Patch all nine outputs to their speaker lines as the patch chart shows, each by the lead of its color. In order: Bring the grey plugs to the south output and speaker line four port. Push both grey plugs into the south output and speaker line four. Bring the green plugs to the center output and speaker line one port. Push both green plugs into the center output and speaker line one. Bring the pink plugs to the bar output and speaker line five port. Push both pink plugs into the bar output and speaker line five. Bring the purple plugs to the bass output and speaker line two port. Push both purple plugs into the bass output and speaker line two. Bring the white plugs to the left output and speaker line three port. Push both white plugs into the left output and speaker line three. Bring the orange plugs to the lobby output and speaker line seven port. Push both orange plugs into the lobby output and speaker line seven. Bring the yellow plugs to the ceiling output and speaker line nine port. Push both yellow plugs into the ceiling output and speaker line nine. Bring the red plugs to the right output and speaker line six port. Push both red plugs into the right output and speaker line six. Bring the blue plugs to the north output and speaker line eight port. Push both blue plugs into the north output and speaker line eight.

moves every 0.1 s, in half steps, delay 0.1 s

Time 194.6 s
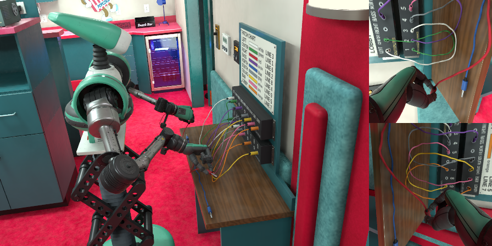C525 R509680535549569447573501568002t515535625i516559626m506545565r490543558l479541553e438635465 L493681656524568569405500533002t515465624i516441626m507456565r490458558l478459553e404640695

R523434536501464502500t502514495i502487495l500501499 L534446436497538500500t501489497i502511497m500499498r499499499l500499499
R522424529500464500500t501515495i502485495r500501499 L529440448499538498500t501488496i502512496
R521414524502466499500t502516494i503484494m500500499r500501499l500500499 L528428460499538498500t501487496i502514495r500499499
R521404521503466500500 L526418475500538500500t502486495i503515494m500500499l500500499
R521400521501466502500 L522412486498538501500r500500499
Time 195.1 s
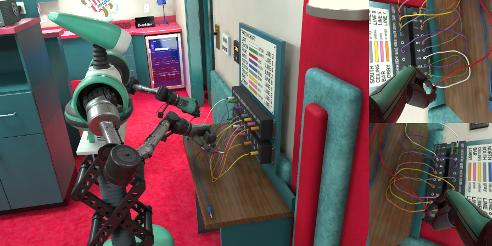C525 R516659544563570466547501588001t515536624i516559626m506545563r490543556l478542551e441624461 L502664643546569557422499563002t515465624i516442626m507455563r490457557l478458551e411635698

R523410530500468500500t502515495 L522410489498540501500
R524426543500468500500 L524412488497540500500
R526450564501466502500 L531424478497538500500
R527470583501466502500 L539440469498538501500
R527484593501468502500 L549460455500538503500
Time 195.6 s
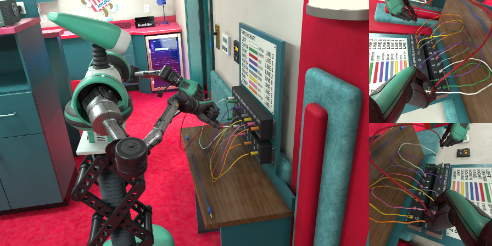C525 R522642559570570487518501598001t515536624i517559626m506545563r490543556l478542551e452624467 L510643636562570537450499586001t515464624i517441626m507455563r490457556l478458551e416625702

R527488598501468502500 L555474447497538503500
R528492600501468502500 L557482443497536503500
R531496594501470502500 L556488446497534503500
R538504578501474502500 L557500456498530501500
R544512560500480500500 L558512469498522501500
